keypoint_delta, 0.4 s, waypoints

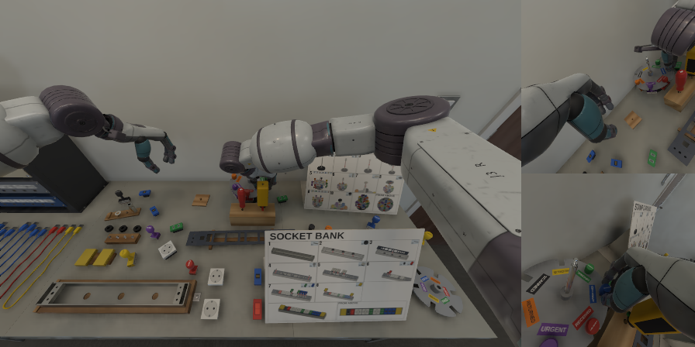R 11 558 530, -2 100 9, 95 -1 31, 10, tips 21 40 153, 34 79 155, 9 64 154. L -337 371 465, 0 100 1, -36 1 -93, 36, tips 21 -30 153, 34 -86 155, 9 -86 154. Base. Head 0 42. Camera 1459, 0 67 74, 100 0 0

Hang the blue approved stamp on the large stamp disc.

R452502474510500503490500496t502506498i499493498m500501500 L500500500499500496502500504t500500500i500500500m500501500 B500500500
